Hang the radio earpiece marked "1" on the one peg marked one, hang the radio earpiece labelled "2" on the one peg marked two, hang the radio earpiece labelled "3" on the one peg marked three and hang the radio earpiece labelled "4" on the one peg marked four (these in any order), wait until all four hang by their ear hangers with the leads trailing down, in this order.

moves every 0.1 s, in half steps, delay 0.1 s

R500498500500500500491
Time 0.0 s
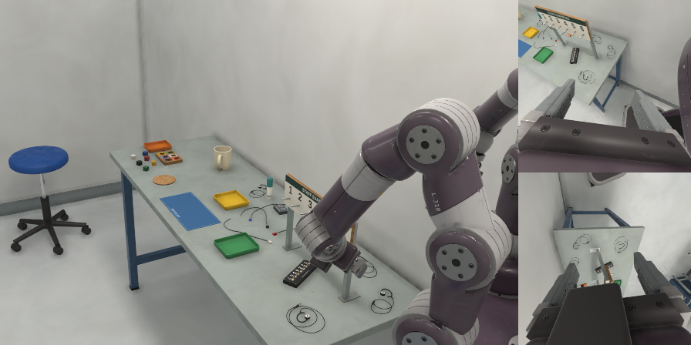C525 R617653544474597502428482433094e631559486 L546654488530565570578526442094e561563421

R500504503501496499500
R498512509505488497492
R495524517508480494500 L500498497
R496536526512470489491
R495544533516462488500
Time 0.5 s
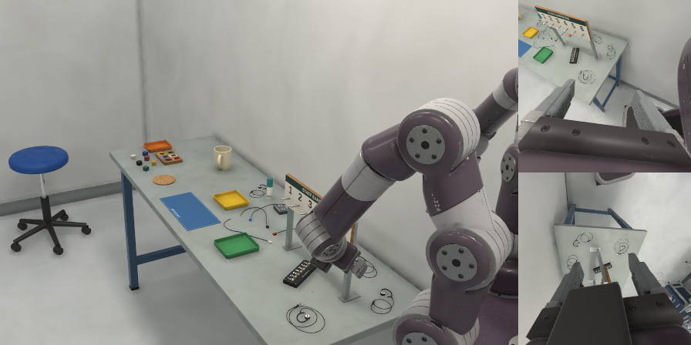C525 R616657547477597503436488424068e631559489 L546654488530565570578526442094e561563421

R494550537518456486491
R492554539516454485500
R494556540516452485491
R492556541516452485500
R492554541516452485500
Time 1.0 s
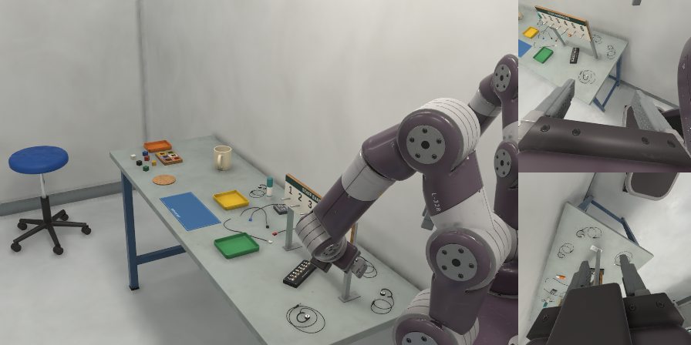C525 R614674559489599511478508403050e627564510 L546654488530565570578526442094e562563421

R491554540513452485500
R492554541513450485500
R492556541512450487500
R491558540511450488500
R490556542511450491500
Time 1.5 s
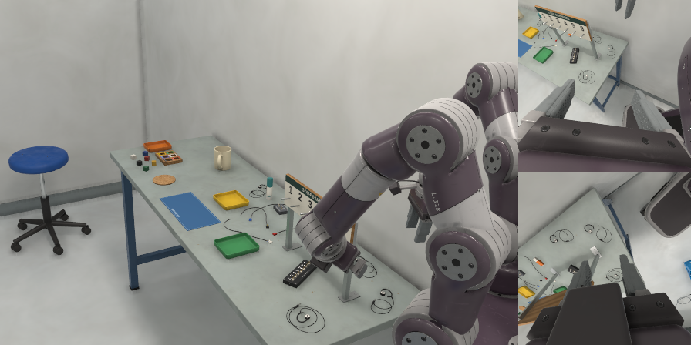C525 R612689571495598517525518405050e622573527 L546654488530565570578526442094e562563421

R490556542511448491500
R491556540511450491500
R491558537509450490500
R489558539509448490500
R491558537509448490500
